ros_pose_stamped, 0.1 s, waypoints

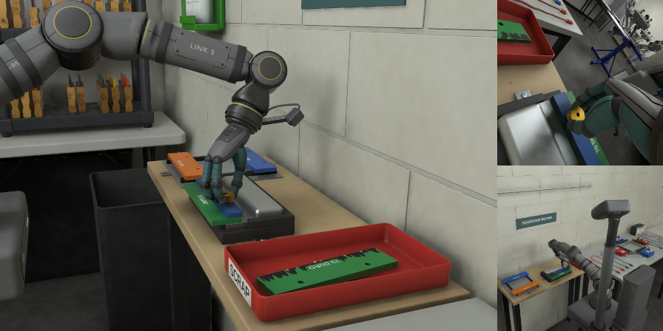R 495 -69 62, 2 0 -100, -92 -39 -1, 19, tips 11 23 104, 20 54 105, 5 56 105. Base. Camera 245 -834 342, 34 90 -27, 94 -35 0
pose: {position: {x: 0.4952, y: -0.0687, z: 0.0622}, orientation: {x: -0.835, y: 0.551, z: -0.008, w: 0.003}}
gripper: {position: 0.0191}
thumb: {thumb_x: 0.0107, thumb_y: 0.0233, thumb_z: 0.1041}
index: {index_x: 0.0196, index_y: 0.0542, index_z: 0.1048}
middle: {middle_x: 0.0048, middle_y: 0.0560, middle_z: 0.1053}
base: {forward: 0.0000, left: 0.0000, turn_left: 0.000}

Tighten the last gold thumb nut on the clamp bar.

pose: {position: {x: 0.4944, y: -0.0684, z: 0.0620}, orientation: {x: -0.767, y: 0.642, z: 0.001, w: 0.001}}
gripper: {position: 0.0041}
thumb: {thumb_x: 0.0140, thumb_y: 0.0436, thumb_z: 0.0973}
index: {index_x: 0.0186, index_y: 0.0448, index_z: 0.1020}
middle: {middle_x: 0.0044, middle_y: 0.0457, middle_z: 0.1009}
base: {forward: 0.0001, left: -0.0003, turn_left: 0.000}
